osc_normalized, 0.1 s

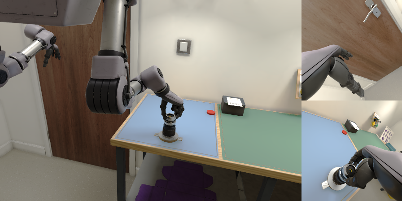R 252 -371 113, 0 0 -100, 61 -79 0, 41, tips 9 17 124, 23 73 125, 5 74 126, -12 43 56, -28 40 51. L 419 353 252, 17 30 -94, -98 -2 -18, 96, tips 15 12 123, 26 -105 124, 5 -106 125, -16 -106 122, -40 -102 103. Base. Camera -575 -470 544, 89 21 -40, 25 -97 5

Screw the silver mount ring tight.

[-0.001, -0.002, 0.000, 0.001, -0.003, -0.131, 0.48, 0.000, 0.000, 0.000, 0.000, 0.000, 0.000, 0.000, 0.000, 0.000, 0.000, 0.000, 0.000, 0.000, 0.000, 0.000, 0.000, 0.000, 0.000, 0.000, 0.000, 0.000, -1.00, 0.000, 0.000, 0.000, 0.000, 0.000, 0.000, 0.000, 0.000, 0.000, 0.000, 0.000, 0.000, 0.000, 0.000, 0.000, 0.000, 0.000, 0.000]
